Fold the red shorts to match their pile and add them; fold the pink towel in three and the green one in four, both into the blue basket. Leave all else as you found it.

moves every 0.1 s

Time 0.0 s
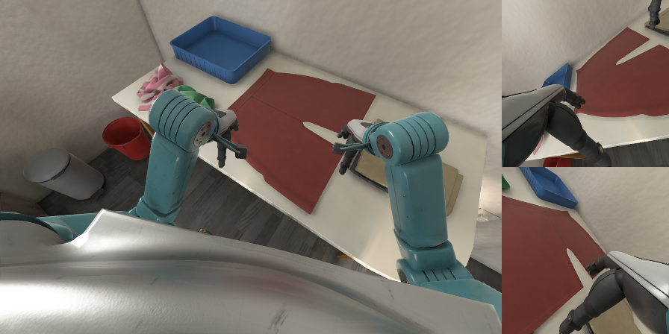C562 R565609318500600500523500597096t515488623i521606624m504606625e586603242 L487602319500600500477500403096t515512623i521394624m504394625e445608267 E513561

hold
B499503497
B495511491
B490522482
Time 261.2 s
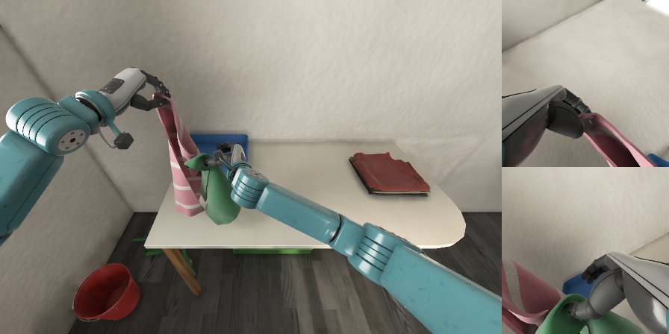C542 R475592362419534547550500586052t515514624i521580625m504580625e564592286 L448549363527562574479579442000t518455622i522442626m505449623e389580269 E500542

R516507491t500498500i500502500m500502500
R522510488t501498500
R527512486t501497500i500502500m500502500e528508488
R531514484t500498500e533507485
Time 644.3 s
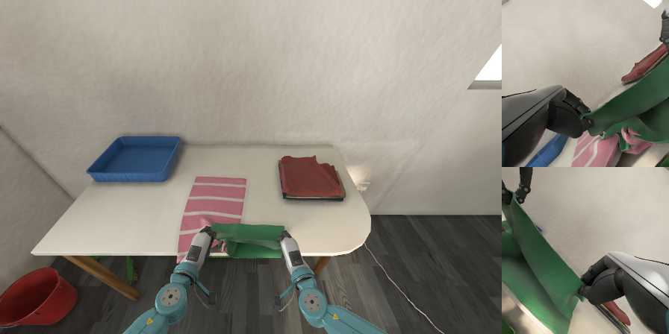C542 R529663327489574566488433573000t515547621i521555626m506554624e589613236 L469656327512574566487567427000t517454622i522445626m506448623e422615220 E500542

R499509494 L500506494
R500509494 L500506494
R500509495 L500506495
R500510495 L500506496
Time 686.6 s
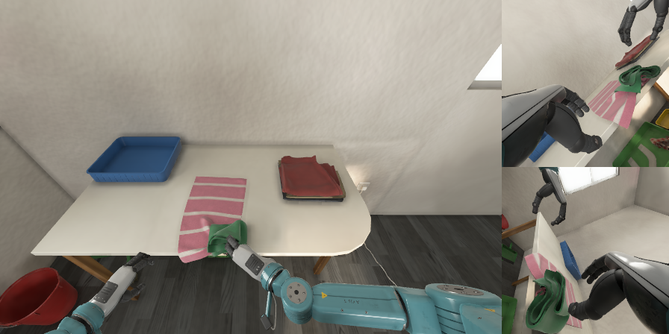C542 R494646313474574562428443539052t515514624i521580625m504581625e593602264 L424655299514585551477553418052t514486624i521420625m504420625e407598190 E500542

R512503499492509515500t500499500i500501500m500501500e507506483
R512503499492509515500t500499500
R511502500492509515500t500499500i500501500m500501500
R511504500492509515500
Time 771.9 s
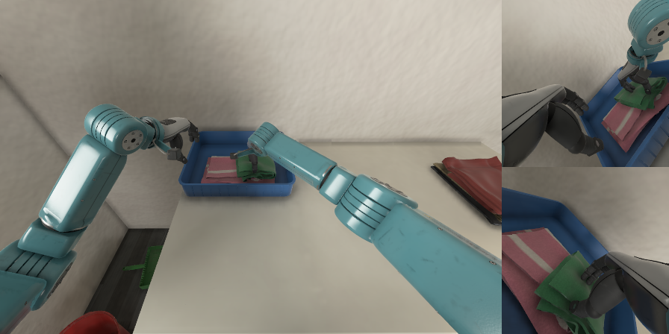C542 R505618381500600507490493599045t515517624i521577625m504577625e554568296 L459582357508595530477531408060t515491624i521416626m504416626e410588278 E500542

R500492501
R500490500
R500489500
R500487500
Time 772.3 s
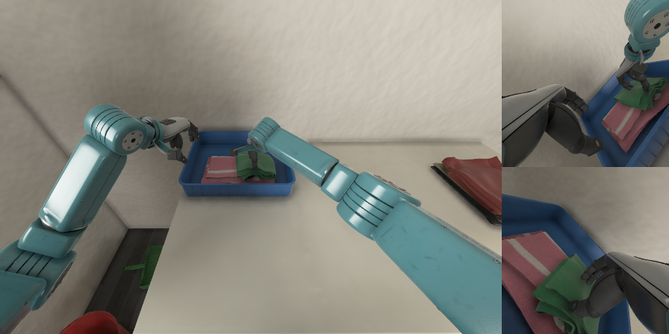C542 R505614381499600507490493599046t516517624i521577625m504577625e555567297 L459582357508595530477531408060t515491624i521416626m504416626e410588278 E500542

R500484500t499500500
R501480499
R501477497
R502475496t499498500i500502500m500502500
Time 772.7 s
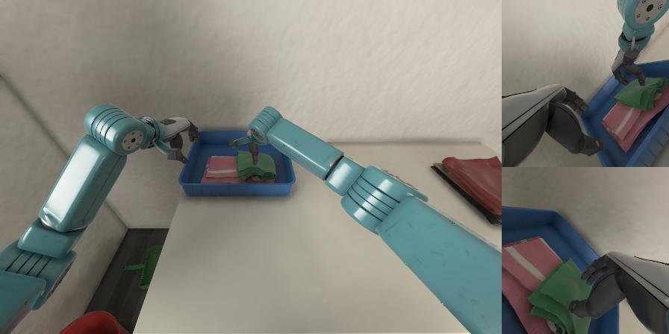C542 R505606380499600507490493599045t515517624i521577625m504577625e557565298 L459582357508595530477531408060t515491624i521416626m504416626e410588278 E500542

R503476494502499500500
R505477491503497501500t500497500i500502500m500503500
R508479487504496501500t500497500i500502500e527500500
R511479485504496501500t500497500i500502500m500502500
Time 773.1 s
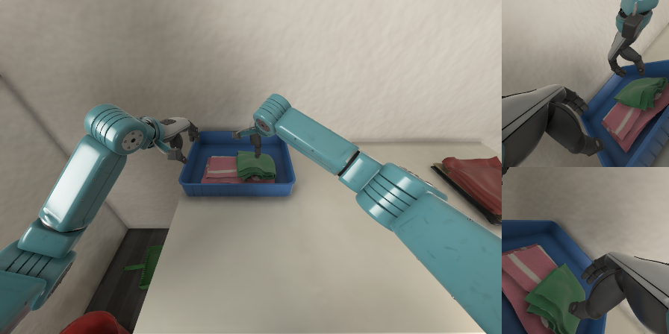C542 R507597377498599511487489599050t515515624i521579625m504579625e565564298 L459582357508595530477531408060t515491624i521416626m504416626e410588278 E500542

R514480481504497501500t500497500i500503500m500503500
R516480478504497501500
R519480476504496500500t500497500i500503500m500503500
R519482476504496500500
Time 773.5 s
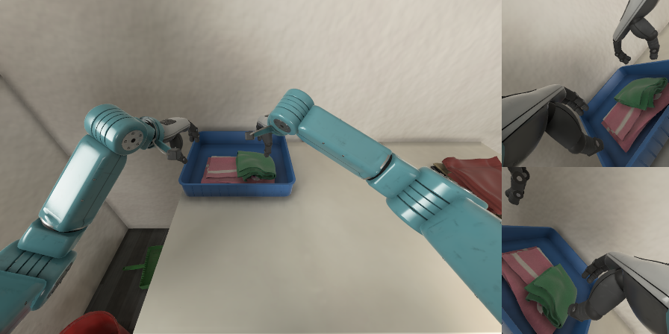C542 R514587368496598518482481596057t515511624i521582625m504583625e578565296 L459583357508595530477531408060t515491624i521416626m504416626e410588278 E500542

R512490484t500498500
R504496494
L499500500
R500500501500500500500
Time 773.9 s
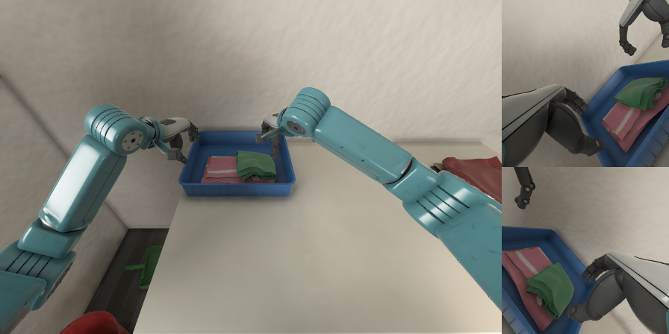C542 R517584364496598520480479596059t515510624i521584625m504584625e583566294 L459583357508595530477531408060t515491624i521416626m504416626e410588278 E500542

hold
hold
hold
R508498491t500498500i500503500m500503500 L498499493t501502500i500498500m500498500
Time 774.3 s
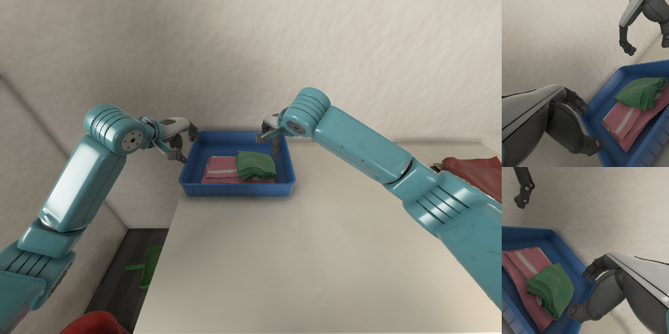C542 R517584364496598520480479596060t515510624i521584625m504584625e583566294 L458582357508595530477531408060t515491624i521416626m504416626e410588277 E500542

R516496482 L496497485499499500500
R520496477501501500500t500494500i500505500m500505500 L495496481t500505500i500495500m500495500
R519496477t500498500i500502500m500502500 L495496482499498500500t500502500i500498500m500498500
R519496478501501500500t500494500i500506500m500506500e524500489 L495497483t500506500i500494500m500494500
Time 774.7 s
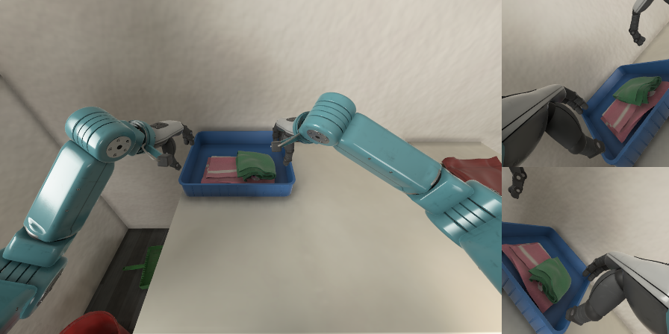C542 R525582354496597522481478596068t515506624i521588625m504588625e592567290 L456581349507595530479530407068t515494624i521412626m504412626e407589275 E500542

R519496478t500498500i500502500m500502500e524498489 L495497482499499501500t500503500i500498500m500497500
R519497478500500500500t500493500i500506500m500506500 L495497482498499501500t500507500i500494500m500494500
R519496478t500497500i500502500m500502500 L495496482t500503500i500498500m500498500
R519495478500501500500t500493500i500506500m500506500 L495496482499499500500t500506500i500494500m500494500
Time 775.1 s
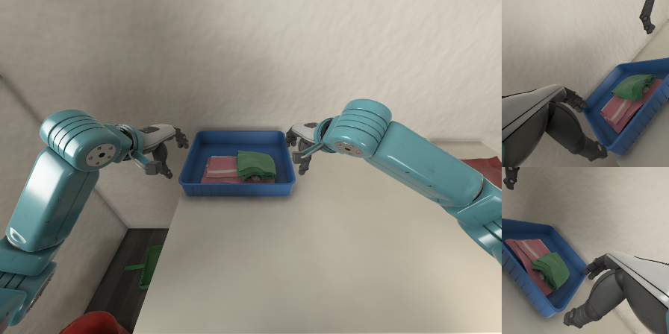C542 R533580345496597523481476595079t515500624i521594625m504593625e602567285 L454579342506596528480529406079t515500624i521406626m504407626e404589272 E500542

R519495478t500498500i500502500m500503500 L495496482499499500500t500503500i500497500m500497500
R519496478501501500500t501494500i500506500m500507500 L495497482499498500500t500506500i500494500m500493500
R520496478t501498500i500503500m500503500 L495497482t500503500i500497500m500497500
R519496478t500494499i500506500m500506500 L495496482499499500500t500505499i500495499m500494499
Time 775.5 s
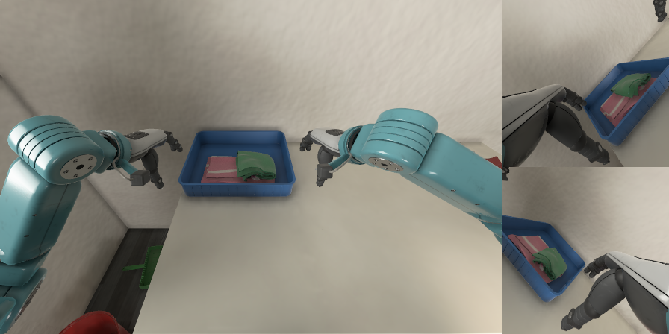C542 R542578335496597525483475595091t515494625i521600625m504600625e611566278 L452578334505596528482528406091t515506624i521400626m504400626e401589270 E500542

R519495478500500500500t500497500i500503500m500503500 L495496482498499501500m500497500
R519496478t500494499i500505499m500506500 L495497483498499501500t500505499i500495499m500494500
R518497480501501500500 L495497484
R511497487 L497498489499499500500
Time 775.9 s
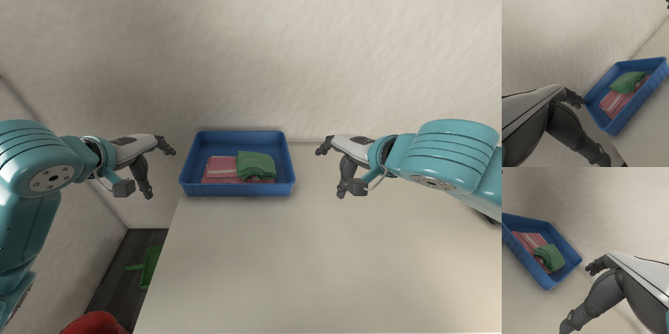C542 R549577327496596526483474595096t515489623i522606624m504606625e619564270 L450576327505596526483527405096t515512623i522394624m504394626e398589268 E500542

hold
R500500500499500500500
hold
hold
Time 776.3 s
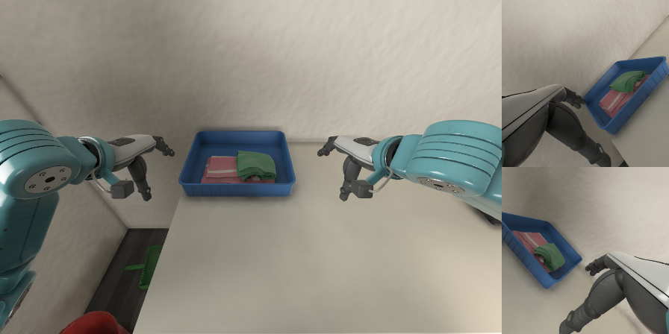C542 R549576326496597525483474595096t515488623i522606624m504606625e620564269 L450576326504597526483526405096t515512623i522394624m504394625e398588268 E500542

hold
hold
hold
hold
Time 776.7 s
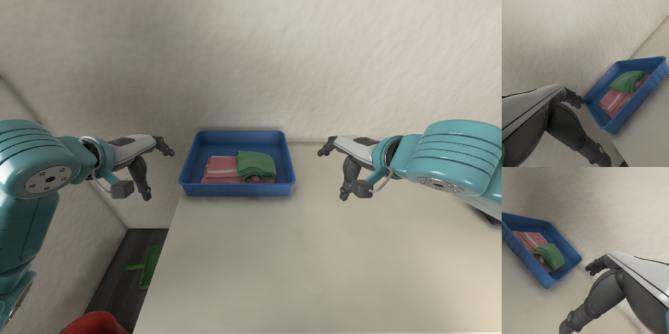C542 R549576326496597525483474595096t515488623i522606624m504606625e620564269 L450576326504597526483526405096t515512623i522394624m504394625e398588268 E500542

hold
hold
hold
hold
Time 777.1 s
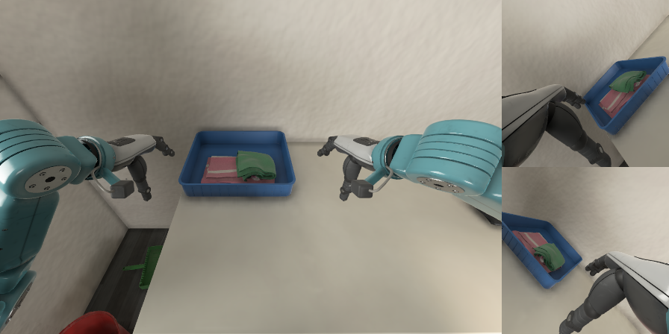C542 R549576326496597525483474595096t515488623i522606624m504606625e620564269 L450576326504597526483526405096t515512623i522394624m504394625e398588268 E500542

done
